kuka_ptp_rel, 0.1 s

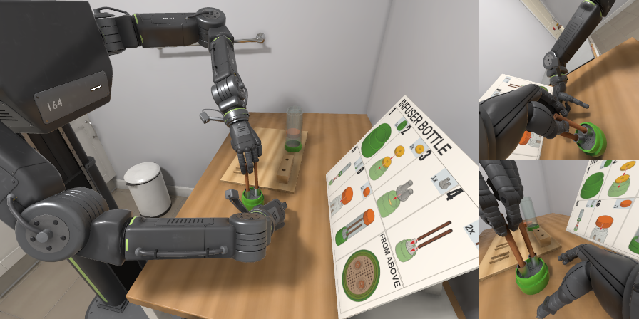R joints 36 9 -31 51 83 -63 -22, 540 -2 30, -45 59 -67, 80 60 -1, 81, tips 13 -8 104, 20 86 105, 5 86 105, -8 34 55, -18 33 50. L joints 90 37 -117 106 55 -24 28, 499 37 131, 12 -6 -99, -47 88 -11, 6, tips 12 -28 104, 20 -46 105, 5 -47 106, -8 -35 53, -17 -33 48. Torso joints 785. Base. Camera 621 -419 471, -24 80 -55, 97 23 -8

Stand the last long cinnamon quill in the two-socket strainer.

R: PTP_REL {A1 -0.70, A2 -0.63, A3 -0.49, A4 0.70, A5 -0.67, A6 0.95, A7 0.64}
L: PTP_REL {A1 2.72, A2 0.23, A3 -1.09, A4 0.88, A5 2.50, A6 0.19, A7 -0.69}
L: GRIP(10.6)
L: SET_thumb({thumb_x -0.1, thumb_y 1.5, thumb_z -0.1})
L: SET_middle({middle_x 0.0, middle_y -2.0, middle_z 0.0})
